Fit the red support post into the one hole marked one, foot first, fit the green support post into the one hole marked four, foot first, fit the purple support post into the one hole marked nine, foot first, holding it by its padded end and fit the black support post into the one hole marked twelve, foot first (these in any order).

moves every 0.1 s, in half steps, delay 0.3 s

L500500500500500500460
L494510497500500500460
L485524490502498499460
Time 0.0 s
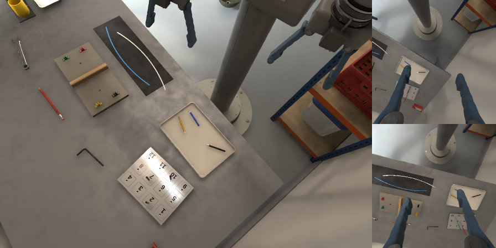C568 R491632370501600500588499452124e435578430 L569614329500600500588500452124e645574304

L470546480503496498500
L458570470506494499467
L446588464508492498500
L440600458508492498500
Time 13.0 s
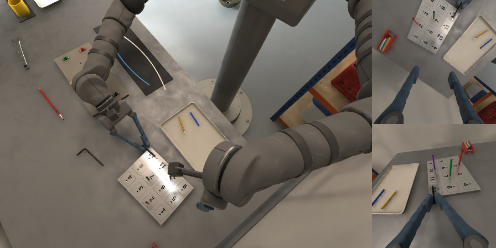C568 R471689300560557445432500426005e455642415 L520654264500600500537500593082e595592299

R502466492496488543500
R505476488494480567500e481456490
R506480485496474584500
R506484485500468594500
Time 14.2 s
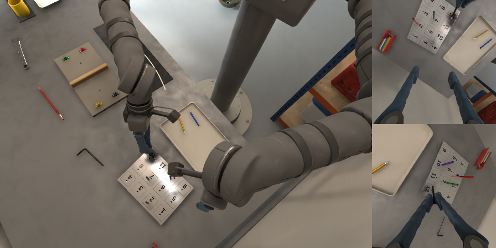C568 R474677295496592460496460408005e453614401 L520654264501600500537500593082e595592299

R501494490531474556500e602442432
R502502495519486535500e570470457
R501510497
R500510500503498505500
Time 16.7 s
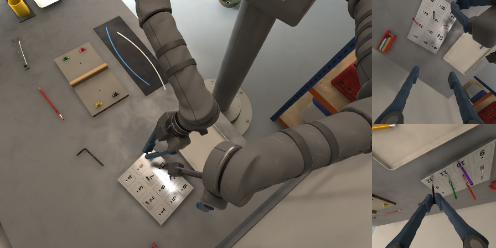C568 R475676292447582477540500408005e478596379 L520654264500600500537500593082e595592299

hold
R500510500
hold
hold
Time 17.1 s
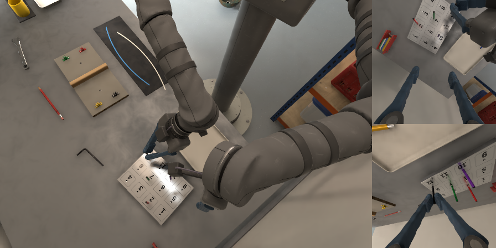C568 R475679292447582477540500408005e478597379 L520654264500600500537500593082e595592299

hold
R501500502500500500518
hold
hold
R500500500
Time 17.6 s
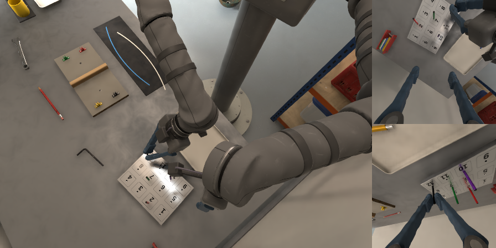C568 R475680292447582477540500408005e479598379 L520654264500600500537500593082e595592299

hold
hold
hold
hold
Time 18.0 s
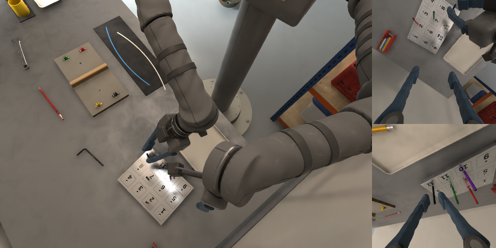C568 R476680292447582477540500408024e478598379 L520654264500600500537500593082e595592299

R500490500
R500478500
R500458500
R499446498500498500500
R499442487501488497500
R501450472504472495500
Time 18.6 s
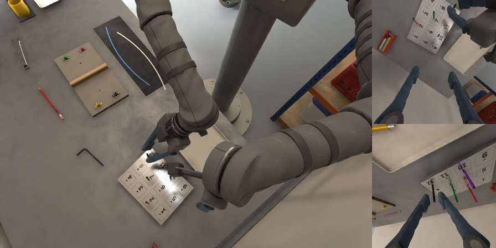C568 R476678292447582477540500408024e478597379 L520654264500600500537500593082e595592299

R500464450508450493500
R501480431510430492500
R500494422505422493500
R500508427500424496500
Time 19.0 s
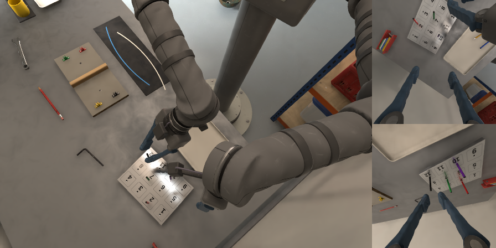C568 R476669290450582474546500411024e476591380 L520654264500600500537500593082e595592299

R499524445497442499500
R501540465497462499500
R499550482
R501552493497492499500
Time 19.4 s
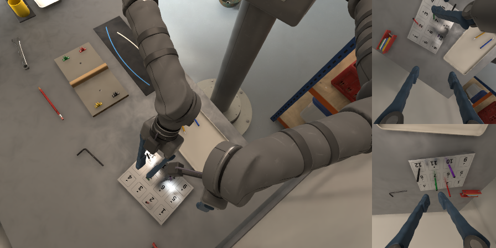C568 R476667278467586460578501438024e473593382 L520654264500600500537500593082e595592299

R501542497
R500532500
R500520500
R500512500
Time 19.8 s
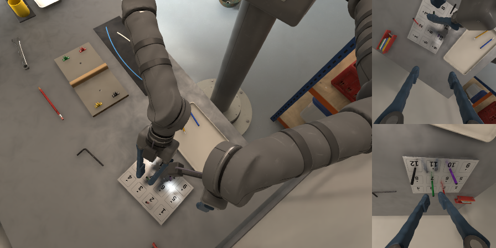C568 R476676273475585454588500452024e473599382 L520654264500600500537500593082e595592299

hold
hold
hold
R500500500500500500476
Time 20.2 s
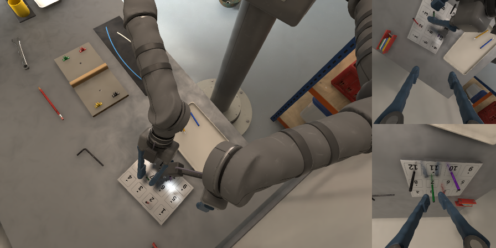C568 R476679273475585453588500452024e473602382 L520654264500600500537500593082e595592299

hold
hold
hold
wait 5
R500500500
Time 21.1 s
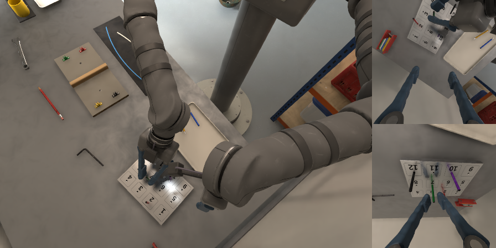C568 R476679273475585453588500452019e473602382 L520654264500600500537500593082e595592299

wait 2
R500494500e498504501
R500486500
R500474500
R498466501
R484466500
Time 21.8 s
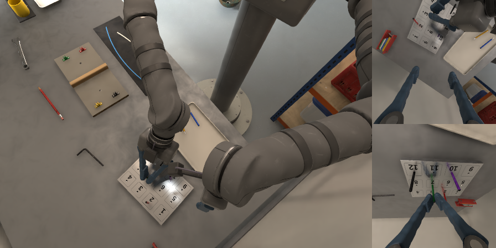C568 R476679273475585453588500452004e473602382 L520654264500600500537500593082e595592299

R462468498
R435480495
R417492495
R422508495
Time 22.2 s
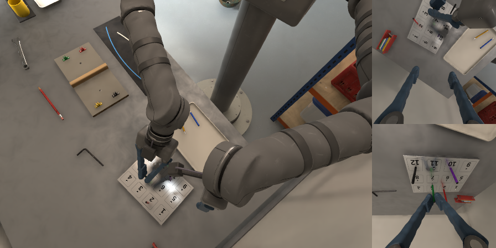C568 R474674273475585453588500452004e471600383 L520654264500600500537500593082e595592299

R437518498
R464522497
R483520498
hold
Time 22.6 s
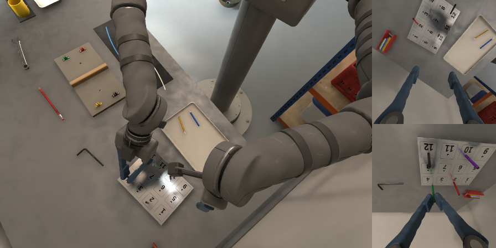C568 R461673273475585453588499452004e469600384 L520654264500600500537500593082e595592299

R500508500
hold
hold
hold
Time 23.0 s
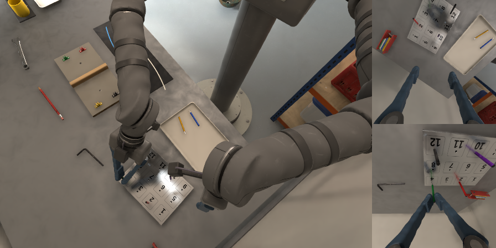C568 R458676272475585453588499452004e469603384 L520654264500600500537500593082e595592299

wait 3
R497502499
R497506499
R500512500
R500518500
R500520500
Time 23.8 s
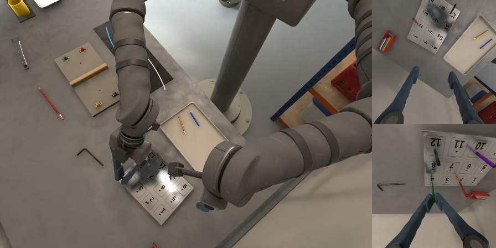C568 R458676272475585453588500452004e469603384 L520654264500600500537500593082e595592299

R500516500
hold
hold
R501504502499500498500
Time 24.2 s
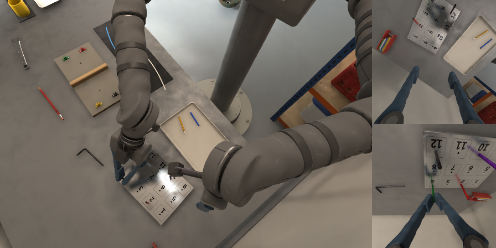C568 R458679272475585453588500452004e470605384 L520654264500600500537500593082e595592299

hold
hold
R500502500500500500518
hold
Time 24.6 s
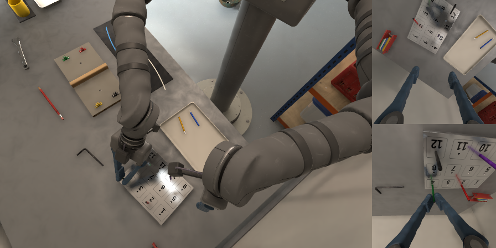C568 R458679272475584453588499452004e470605384 L520654264500600500537500593082e595592299

hold
hold
hold
hold
hold
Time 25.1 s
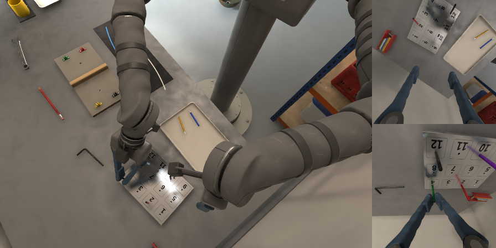C568 R458680273475584453588499452012e469605384 L520654264500600500537500593082e595592299

hold
R500490500 L490502503496514500460
R500478500 L479508507489530501460
R500458500 L460514515482554501460
R498446501 L448522522476572497500
R497438502 L438526525471586493500
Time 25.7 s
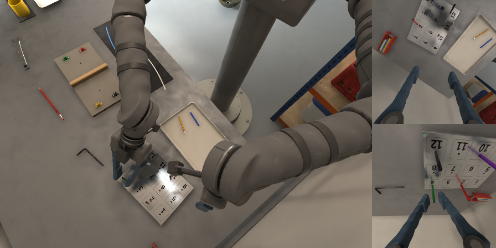C568 R458679272475584453588499452024e469605384 L519654265500600499541501591082e595592299

R489438509 L434530525468592488460
R473438522 L432532526466594484481
R456438536502500499500 L432534526466594480500
R439440547503500501500 L435536527467590477500
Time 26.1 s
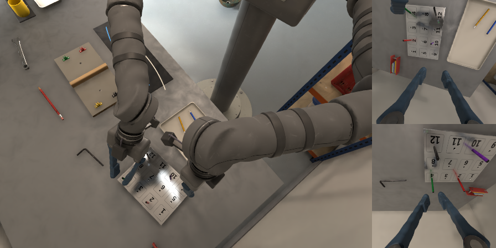C568 R458670273475584452588499452024e468600385 L510658268499599484576511565042e592592300

R434442550 L440542524469582476500
R443456545 L455550518476560481500
R455466534e465486536 L470558512484538488500e472532511
R475482521 L485558506493518495500e483538507
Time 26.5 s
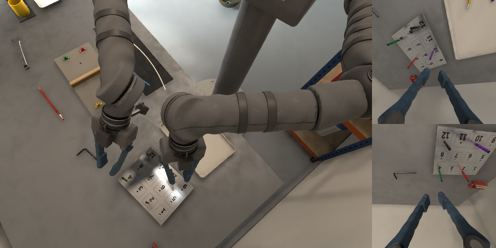C568 R451660278475584453588499452024e461592390 L500663272497595468598509519024e584591303

L496556500498508497500e491538505
L500542500
L500532500500500500500
L500518500
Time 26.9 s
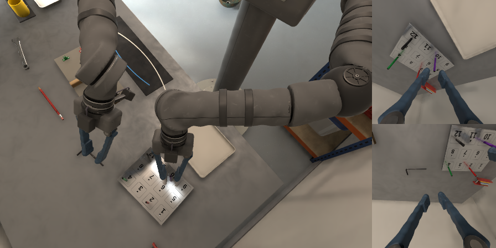C568 R443654284475585453588500452024e454589397 L494674274495591458599500489024e578595305

L500512500
L500506500
hold
hold
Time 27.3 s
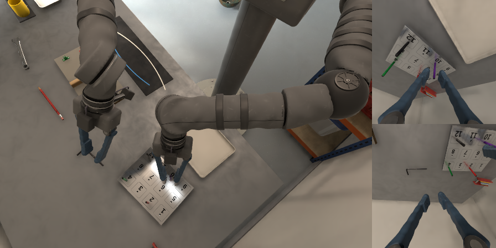C568 R442653285475585453588500452024e453589398 L493679274495591458599500488024e577599306

hold
L502496499
L503494496
L503494496
hold
L500498500
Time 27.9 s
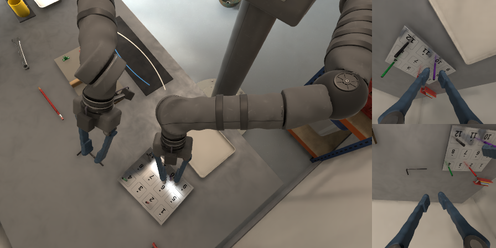C568 R442653285474585453588500452024e453589397 L493680274495591458599500489024e577599306

L500498500500500500475
hold
L500500500
hold
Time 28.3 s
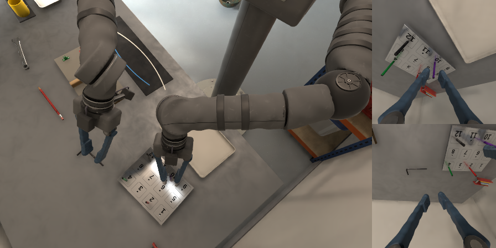C568 R443653285474585453588500452024e453589397 L494679274495591458599500489024e578599305

hold
hold
hold
hold
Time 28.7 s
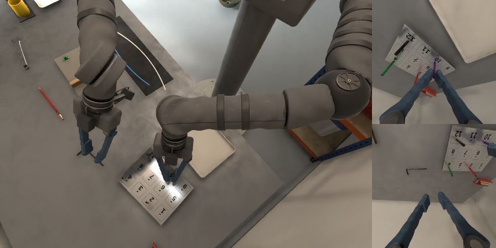C568 R443653285474585453588500452024e453589397 L494679274495591458599500489005e578599305

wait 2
L500494500
L500486500
L500474500
L503466498
L518466483
L536474466
L550492454
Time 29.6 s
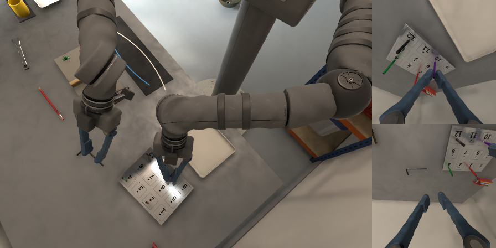C568 R442653285474585453588500452024e453589397 L494677274495591458599500488004e578598305

L550508454
L537516468
L519518485
L504512495
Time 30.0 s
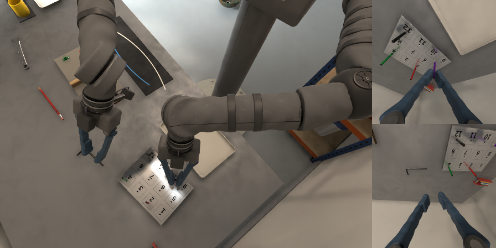C568 R443653285475585453588500452024e453589397 L499672270495591458599500488004e583594303

hold
hold
hold
hold
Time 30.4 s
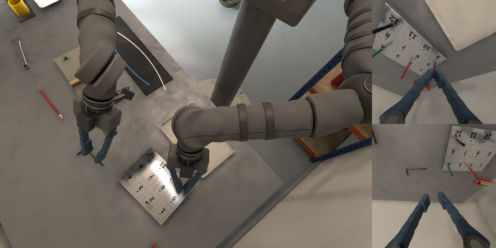C568 R443653285475585453588500452024e453589398 L503675266495591458599500488004e587596302

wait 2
L501502502
L499504503
L498508501
L498512501
L500518500
L500520500501500497500
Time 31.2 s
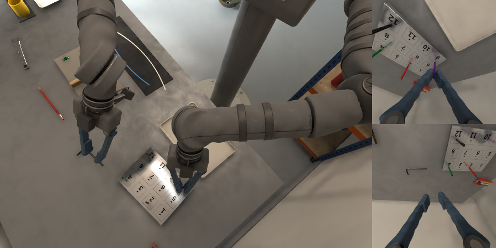C568 R443653285474585453588500452024e453589397 L503675266495591458599500489004e587596302

L499516498
hold
hold
hold
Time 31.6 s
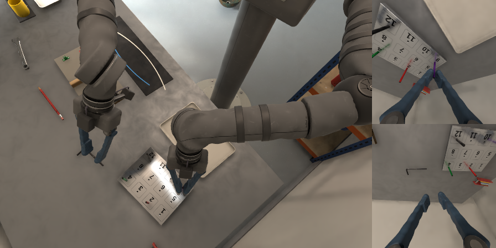C568 R443653285474585453588500452024e453589397 L503678266496591458599499489004e586598302

L500502500500500500518
hold
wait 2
L500502500
hold
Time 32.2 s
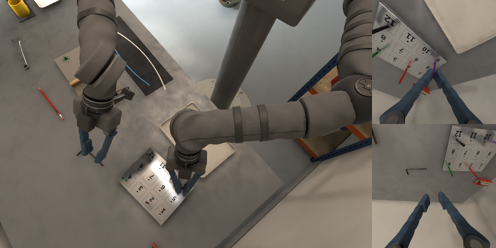C568 R443653285474585453588500452024e453589397 L503679266496591458599499489004e585598302

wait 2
L500490500
L500476500
L500458500
L500446500
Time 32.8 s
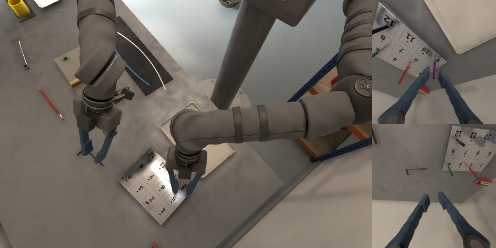C568 R443653285474585453588500452024e453589397 L503679266496591458599499489024e585598302

L497442499500502500500
L488442495500508500500
L465454487499520503500e495488503
L439466477496534505500
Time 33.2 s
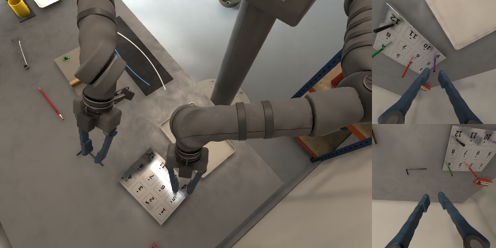C568 R443653285475585453588500452024e453589397 L503672266496591458599499488024e586594302

L413486466492550507500
L396498461488558507500
L398510460486558508500
L411522467483550507500
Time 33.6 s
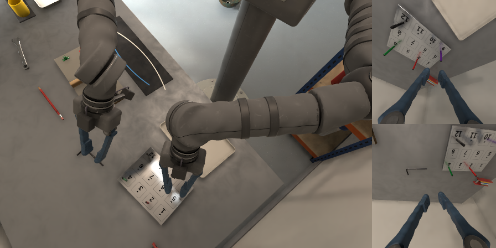C568 R443653285474585453588500452024e453589397 L496664263489590458597500475024e585591302

L439536477488536507500
L465548487491520505500
L484552493
L495552498
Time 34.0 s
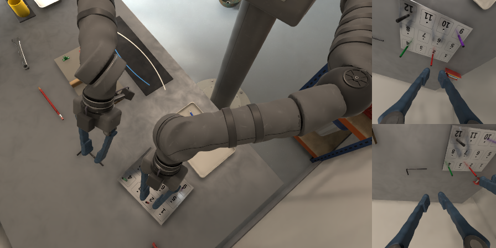C568 R443653285474585453588500452024e453589397 L480666257472586458584500445024e578596305

L499544498498502501500
L500532500
L500520500
L500512500
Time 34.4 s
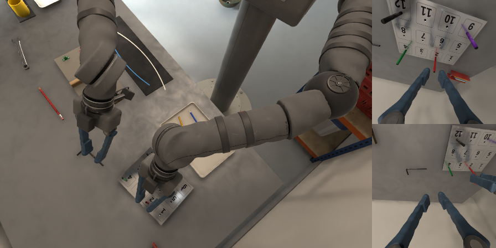C568 R443653285474585453588500452024e453589397 L477675255469585458581500441024e575603307

L500506500
hold
hold
L500500500500500500476
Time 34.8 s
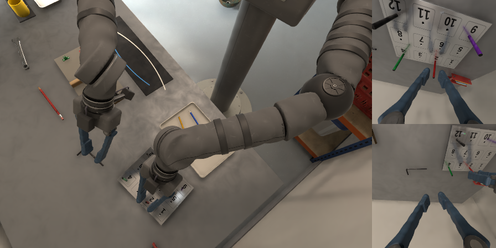C568 R443653285474585453588500452024e453589397 L477679255468585457580500440024e575605307

hold
hold
hold
hold
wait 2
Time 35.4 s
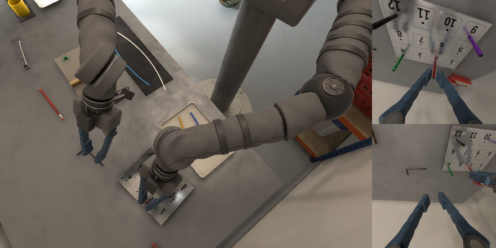C568 R443653285474585453588500452024e453589397 L477679255468585457580500440005e575605307

hold
L500492500
L500486500
L500474500
L503468498
L518468483
L536474466
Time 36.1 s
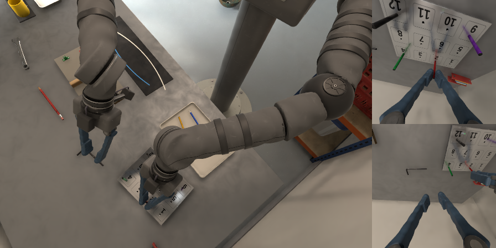C568 R443653285474585453588500452024e453589397 L477678255468585457580500440004e575605307

L550492454
L551508456
L535518469
L518518483
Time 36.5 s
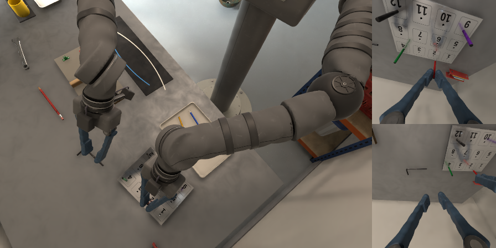C568 R442653285475585453588500452024e453589397 L479672253468585457580500440004e578602305

L504512495
hold
hold
L500502500
